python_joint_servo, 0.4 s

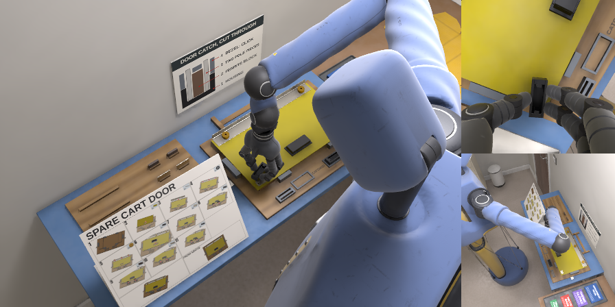R joints 81 63 -113 127 -67 -22 -35, 490 -357 69, -1 0 -100, -100 -10 1, 19, tips 0 -21 176, 15 20 177, -15 19 178. Torso joints 910. Base. Camera 17 407 1402, 36 -46 -81, -79 -62 1
arm.servo_j([1.406, 1.107, -1.964, 2.220, -1.172, -0.376, -0.616])
arm.gripper.move(0.019)
arm.move_thumb(0.000, -0.021, 0.176)
arm.move_index(0.015, 0.020, 0.177)
arm.move_middle(-0.015, 0.019, 0.178)
torso.move(0.910)
base.move(0.000, 0.000, 0.000)

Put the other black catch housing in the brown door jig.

arm.servo_j([1.361, 1.308, -2.000, 2.316, -1.123, -0.447, -0.482])
arm.gripper.move(0.004)
arm.move_thumb(0.000, -0.008, 0.171)
arm.move_index(0.015, 0.011, 0.174)
arm.move_middle(-0.015, 0.009, 0.174)
